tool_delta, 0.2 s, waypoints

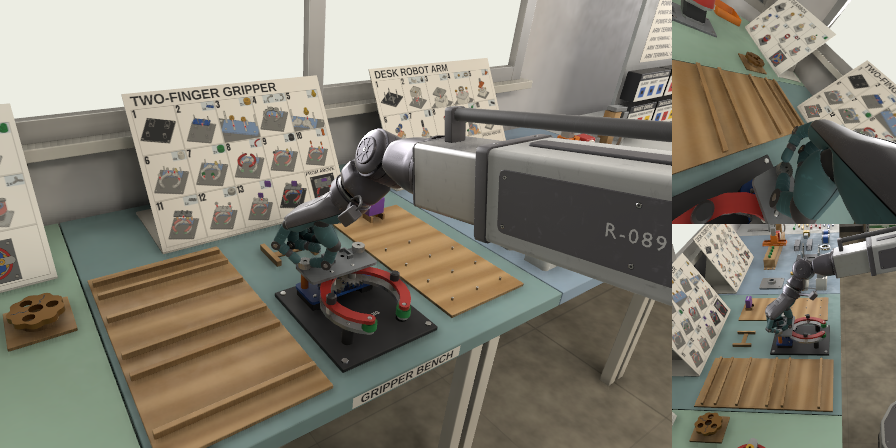R -28 447 677, -1 100 0, -91 -1 42, 0, tips 15 34 104, 23 61 103, 6 35 83, -8 30 75, -17 31 66. Base. Camera 510, 2 48 88, 100 -5 0

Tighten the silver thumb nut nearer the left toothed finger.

R499500500500500500500t506523485i500481487m500498496r500499496l502499496 B500500500
